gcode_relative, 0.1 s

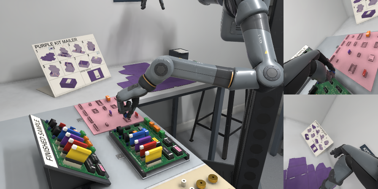R 508 -196 1239, 0 0 -100, 100 0 0, 96, tips 17 -13 122, 29 106 123, 6 107 125, -18 107 121. L 428 495 919, 9 -2 -100, -95 -31 -8, 0, tips 16 -40 123, 24 -53 125, 6 -45 64, -14 -42 57. Base. Camera 159 1225 1342, 26 -88 -41, -96 -28 0

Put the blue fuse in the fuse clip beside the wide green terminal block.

T2 G91 G1 X-9.5 Y0.2 Z-1.2 A-0.1 B-0.1 C-7.1 S0.0
